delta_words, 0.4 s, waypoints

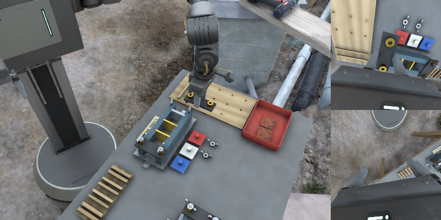R -452 579 513, 0 100 0, 85 0 53, 110. L 129 733 666, 0 100 -1, -51 0 -86, 39. Base. Camera 1716, 1 76 64, 100 -1 0

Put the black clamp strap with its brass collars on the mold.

R right 0 tipaway 0 L left 60 down 20 away 23 tipaway 0 close 10 B500500500
